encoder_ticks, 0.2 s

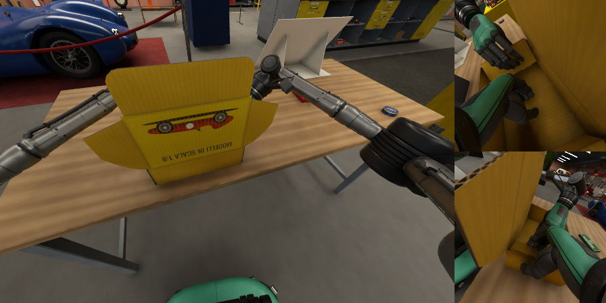R joints 84 32 -66 69 118 -90 -58, 526 -88 844, -34 10 -94, -13 98 15, 44, tips 15 17 124, 21 75 126, 4 77 125, -12 78 122, -28 76 109. L joints 77 34 -64 85 97 -76 -34, 523 50 801, -22 0 -98, -15 99 4, 25, tips 15 -27 124, 20 -67 125, 4 -67 125, -13 -67 122, -28 -70 109. Torso joints 157. Base. Head -9 35. Camera 187 -14 1192, 64 -12 -76, -15 -99 4
3003,2418,1294,2829,3394,1020,1384,44,15,17,124,21,75,126,4,77,125,-12,78,122,-28,76,109,2921,2436,1325,3016,3147,1181,1656,25,15,-27,124,20,-67,125,4,-67,125,-13,-67,122,-28,-70,109,157,0,0,2048,1950,2451

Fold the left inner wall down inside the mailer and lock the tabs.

3008,2403,1287,2806,3391,1004,1385,26,16,26,123,21,71,124,4,74,124,-12,77,122,-28,73,109,2918,2431,1318,3002,3146,1174,1656,27,15,-26,124,20,-67,125,4,-72,128,-13,-68,123,-28,-69,109,156,0,0,2048,1950,2451
